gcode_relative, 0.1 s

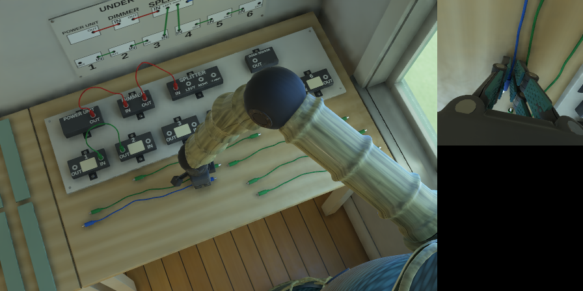R 648 81 19, -2 -6 -100, 96 -29 0, 11. Camera 224 287 1571, 30 -19 -94, -53 -85 0

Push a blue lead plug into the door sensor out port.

G91 G1 X-2.1 Y-4.5 Z4.0 A0.0 B0.0 C0.0 S0.0
